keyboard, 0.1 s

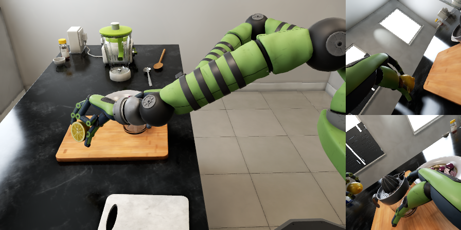R -117 532 818, -48 45 -75, -85 -5 52, 89, tips 15 -10 144, 23 94 144, 6 94 144. L -242 451 634, -66 75 1, 61 54 -58, 35, tips 15 -6 146, 16 -76 144, 6 -36 67. Camera 585, 0 53 85, 100 0 0

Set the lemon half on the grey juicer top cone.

R> x15 L> d3 r8 w3 i4 q1 x15
